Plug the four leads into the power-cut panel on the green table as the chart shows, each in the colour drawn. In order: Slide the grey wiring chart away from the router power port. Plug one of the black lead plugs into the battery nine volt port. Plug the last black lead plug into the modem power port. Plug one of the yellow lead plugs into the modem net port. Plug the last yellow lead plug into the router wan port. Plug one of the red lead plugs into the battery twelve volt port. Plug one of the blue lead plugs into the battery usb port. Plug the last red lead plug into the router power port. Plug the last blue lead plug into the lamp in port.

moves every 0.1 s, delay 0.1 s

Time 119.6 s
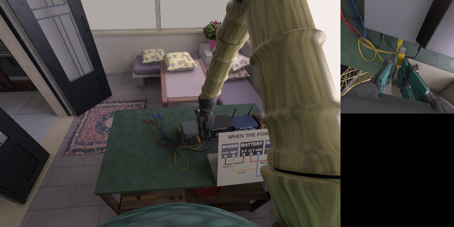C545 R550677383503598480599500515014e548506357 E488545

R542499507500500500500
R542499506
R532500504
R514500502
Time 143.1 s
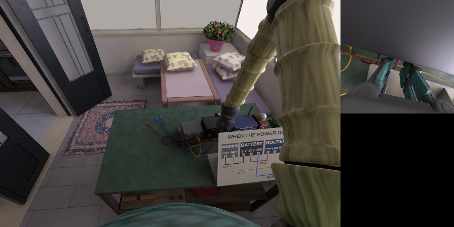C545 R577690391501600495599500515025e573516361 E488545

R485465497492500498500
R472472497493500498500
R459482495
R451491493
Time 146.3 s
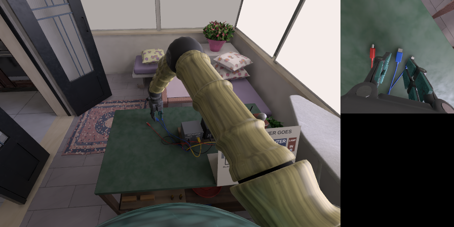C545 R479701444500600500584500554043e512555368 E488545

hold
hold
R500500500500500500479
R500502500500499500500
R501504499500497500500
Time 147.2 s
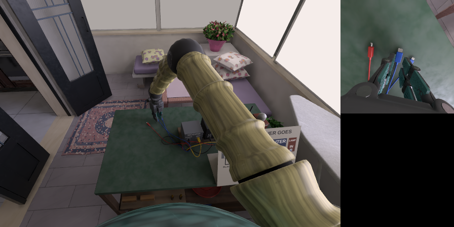C545 R479703444500600500581500558021e512557369 E488545

R501505499500496500500
R501505500
R500505500
R499505500
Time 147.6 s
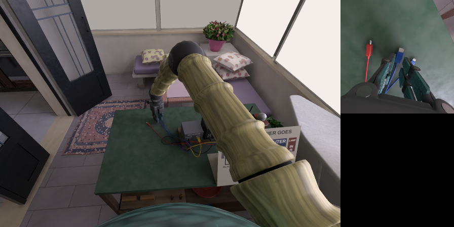C545 R480706443500600500578500562021e513559370 E488545

R499504499
R500503499
R500502499
R500502500
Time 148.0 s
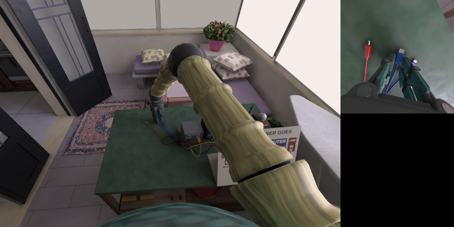C545 R480707443500600500578500562021e513560370 E488545

R500503500
hold
R500502500
R500500500
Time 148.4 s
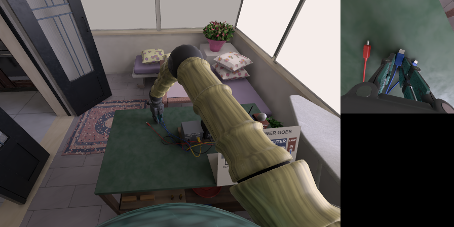C545 R480708443500600500579500562021e513561370 E488545

hold
hold
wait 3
R500500500500500500479
R500499500
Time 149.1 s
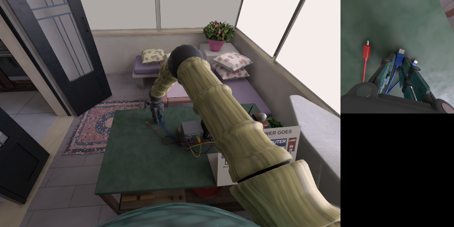C545 R480708443500600500579500562021e513561370 E488545

hold
hold
hold
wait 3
R500490499
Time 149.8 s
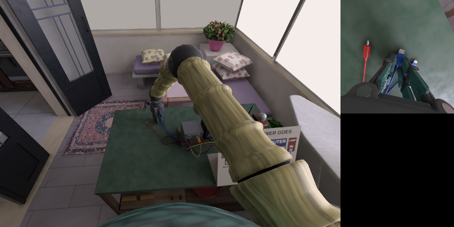C545 R480708443500600500579500562016e513561370 E488545

R500480499
R502470497502500501500
R505464494506501502500
R510461489514503505500
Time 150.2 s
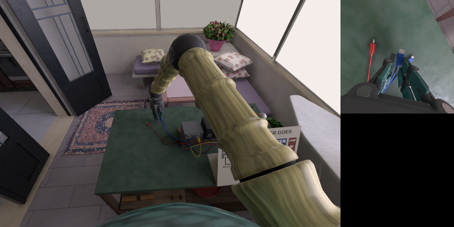C545 R481698442498600503579499562016e514553369 E488545

R513463484520505508500
R517473479522506510500
R520485475522506510500
R523494469520506510500
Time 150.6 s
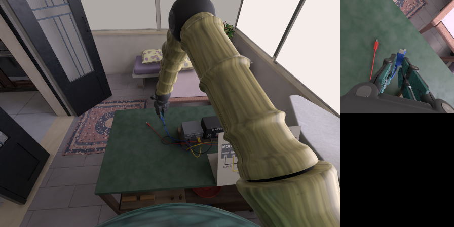C545 R488684434487592538585491552016e513525360 E488545

R524497458516507509500
R523499449510508508500
R521500444502508506500
R519501443497508505500
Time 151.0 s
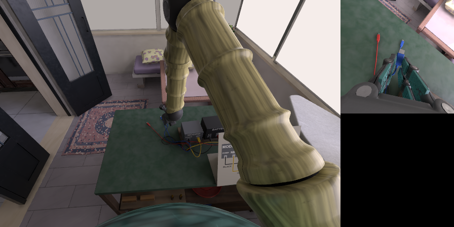C545 R499683412482582554591493541016e512518356 E488545

R518502442495508504500
R517502442491508502500
R517501445484508500500
R520500451477507497500
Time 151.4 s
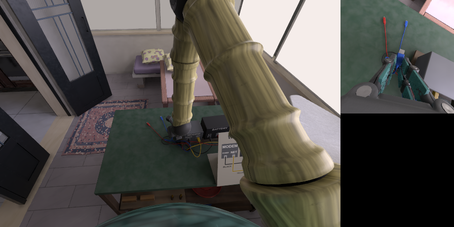C545 R507683387485588544596501529016e517512354 E488545

R525498460471507493500
R531495474468506491500
R536490493469506490500
R543488508473505491500
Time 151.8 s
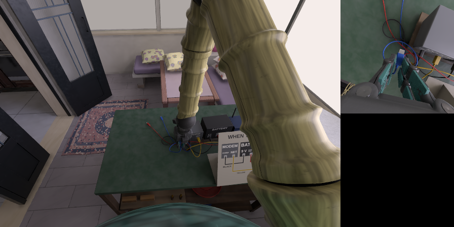C545 R517681374496599509598502520016e523506353 E488545

R549488519480504494500
R551491522487502496500
R548496517493501498500
R544498511497500499500
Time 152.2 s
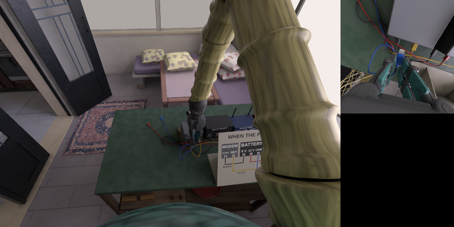C545 R540677381503598482599500515016e541505356 E488545

R542499508
R542499507499500500500
R542499506
R542500506
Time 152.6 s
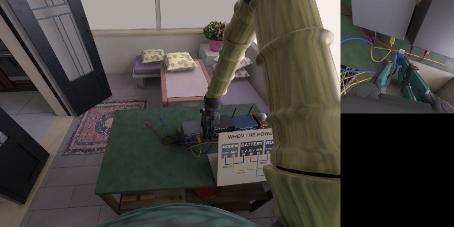C545 R559677384502598481599501515016e556506357 E488545

R541501506
R541502506499500499500
R541504507498500498500
R539509506499500498500
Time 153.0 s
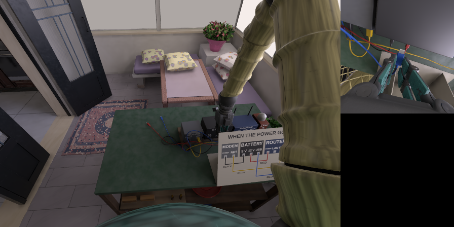C545 R575677387503598479599501515016e566508357 E488545

R534518506502500498500
R528525504505500500500
R518527503509500502500
R510526501512500503500
